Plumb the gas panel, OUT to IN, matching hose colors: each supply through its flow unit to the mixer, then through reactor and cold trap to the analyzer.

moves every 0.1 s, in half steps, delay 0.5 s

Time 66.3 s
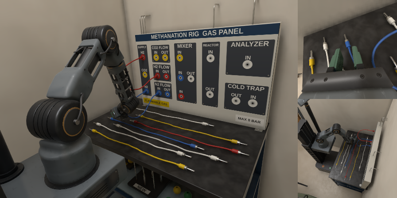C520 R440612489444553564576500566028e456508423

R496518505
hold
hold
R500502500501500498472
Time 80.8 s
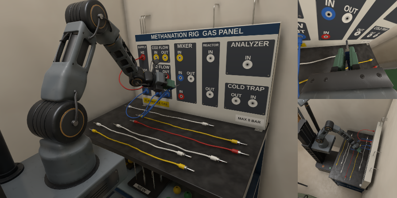C520 R522572477584541536554442439014e453491405

R503500505
hold
hold
R508500512
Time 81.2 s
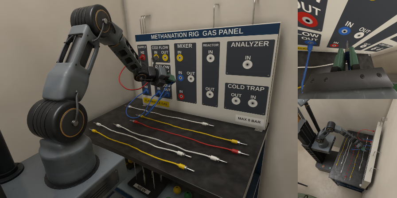C520 R524569490579541545560436452014e455494408

R514502523
R516502524
R516500522
R518498521
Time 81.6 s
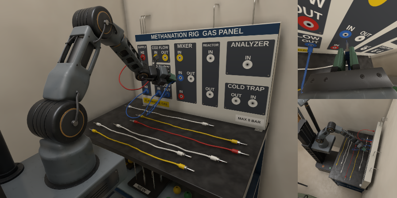C520 R525569491579541546560435453014e456495409

R520500526
R522500527
R523500531
R520500528
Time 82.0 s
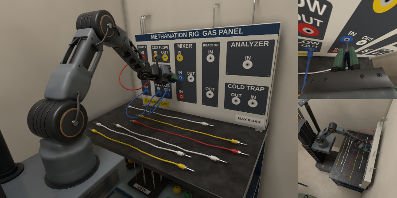C520 R528569495579541546560435453014e457497412

R517500523
R511500518503498500500
hold
hold
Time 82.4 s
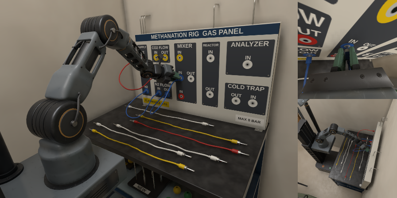C520 R532569500579541545560435453014e460501415

hold
R503500508
R497500500
R497500497
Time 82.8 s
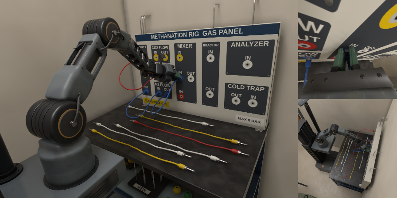C520 R533569501579542544560435453014e461503416

hold
hold
R496500499500500500510
R496500499500500500508
hold
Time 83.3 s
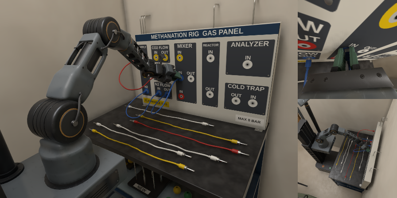C520 R533569501579541545560436453014e460502416

hold
R496496499
R482490493
R465480485499498502500
R446474480496492507500
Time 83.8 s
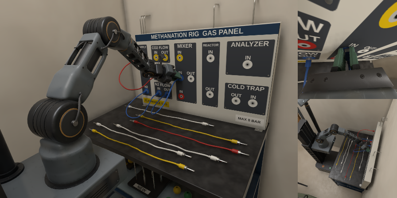C520 R533569501579541545560436453018e460502416

R435476477494484513500
R431484479493476518500
R434492482493472520500
R436498482493470523500
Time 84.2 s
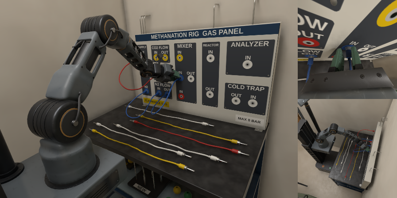C520 R530568500579541546561436453022e459501415

R436502482493470523500
R438508480493468520500
R438514477493468520500
R436524473494468522500
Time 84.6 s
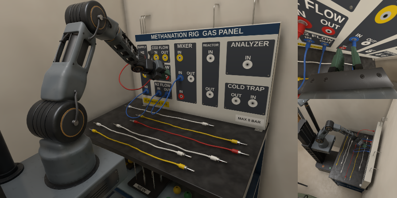C520 R515563495567551554573441465022e453491406

R433530473496468520500
R430536471499468520500
R428540469499468520500
R425546467500466518500
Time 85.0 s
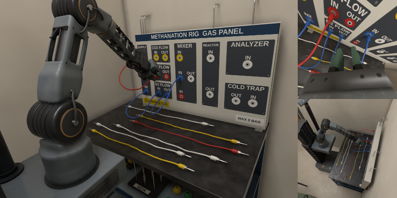C520 R501564491544563564587452487022e449485397

R421550466501466520500
R418552466501466520500
R415556466501466517500
R414560465501466517500
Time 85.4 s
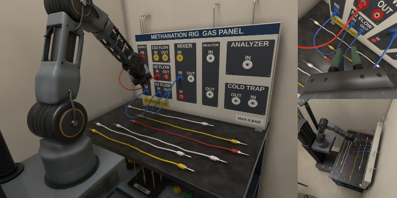C520 R486571485518569570594466509022e447482392

R412562463501466517500
R412562463501466517500
R411562465503466518500
R410562464503466518500
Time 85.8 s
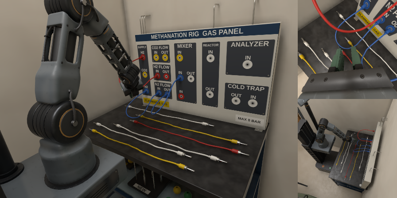C520 R469581477490570571592479533022e447482392

R414560462503466518500
R420554464504470517500
R430548468505474515500
R446536477504480511500
